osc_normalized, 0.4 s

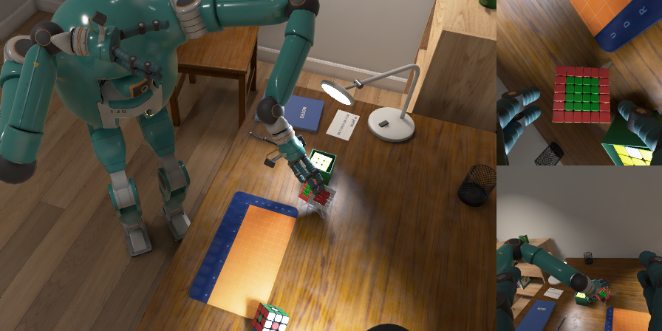R 393 48 497, 43 90 -9, 89 -43 -12, 126, tips 0 -75 146, 12 74 147, -12 74 147. L 600 357 94, 56 27 -79, -82 4 -57, 86, tips 0 52 145, 12 -51 147, -12 -51 147. Camera 1262 -156 1136, -58 28 -76, 43 90 1

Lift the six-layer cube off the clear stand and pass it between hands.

[0.000, 0.000, 0.000, 0.000, 0.000, 0.000, -1.00, 0.000, 0.000, 0.000, 0.000, 0.000, 0.000, 0.000, 0.000, 0.000, 0.120, 0.057, -0.156, 0.008, -0.012, 0.015, -0.32, 0.000, 0.013, 0.000, 0.000, -0.006, 0.000, 0.000, -0.004, 0.000]
